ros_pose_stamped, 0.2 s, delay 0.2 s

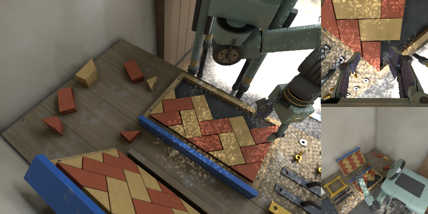R 493 191 941, 1 -1 -100, -85 -53 0, 64. Base. Camera 860 20 1454, -48 -23 -84, -42 91 -1
pose: {position: {x: 0.4935, y: 0.1914, z: 0.9412}, orientation: {x: 0.874, y: -0.485, z: 0.005, w: 0.002}}
gripper: {position: 0.0644}
base: {forward: 0.0000, left: 0.0000, turn_left: 0.000}

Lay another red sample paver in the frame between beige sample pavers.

pose: {position: {x: 0.4785, y: 0.0998, z: 0.9481}, orientation: {x: 0.815, y: -0.580, z: 0.003, w: 0.003}}
base: {forward: 0.0001, left: 0.0000, turn_left: 0.000}
